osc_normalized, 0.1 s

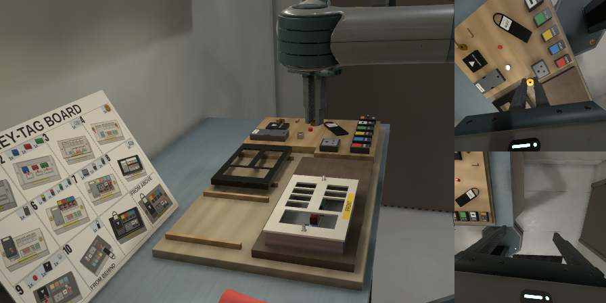R 476 -331 216, 0 0 -100, 0 -100 0, 128. L 550 111 115, 1 0 -100, -96 27 -1, 18. Base. Camera 210 1177 469, 46 -81 -36, -88 -46 -7

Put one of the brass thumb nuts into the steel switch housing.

[0.000, 0.000, 0.000, 0.000, 0.000, 0.000, -1.00, -0.062, 0.162, 0.001, 0.000, 0.001, 0.080, 0.99, 0.000, 0.000, 0.000]
